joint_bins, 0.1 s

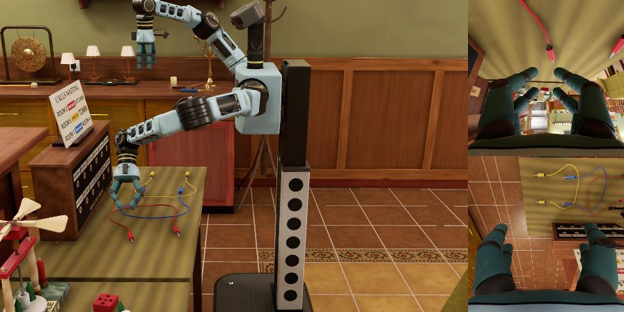R joints 144 7 -121 60 145 -102 -46, 471 -54 478, 0 0 -100, 0 100 0, 112, tips 19 -66 131, 19 66 131, -19 66 131, -19 -66 131. L joints 94 54 -118 92 65 -92 47, 482 430 101, -5 61 -79, -100 -8 0, 23, tips 19 19 131, 19 -19 131, -19 -19 131, -19 19 131. Torso joints 714. Base. Camera 165 1859 749, -2 -95 -32, -100 2 1

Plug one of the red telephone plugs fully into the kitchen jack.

128 128 128 128 128 128 128 255 128 128 128 128 128 128 128 128 128 128 128 128 125 125 129 120 132 127 133 51 128 128 128 128 128 128 128 128 128 128 128 128 128 128 128 128
